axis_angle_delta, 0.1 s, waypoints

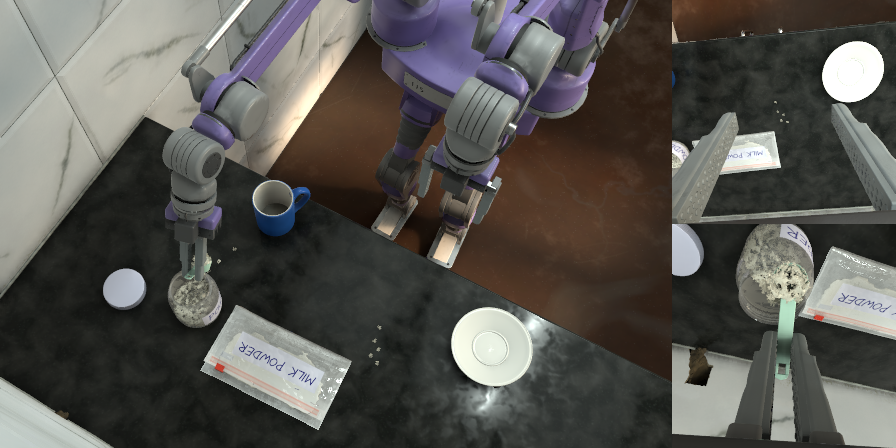R 747 -198 172, 42 10 -90, -25 97 -1, 11. L 511 142 355, 0 0 -100, 0 100 0, 80. Camera 1043 224 1346, -38 -20 -90, -49 87 1

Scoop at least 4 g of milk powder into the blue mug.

right position: -1.9 0.6 0.1; rotation: 0.09 0.44 0.89 1.0; gripper: 0.0
left position: 0.0 0.0 0.0
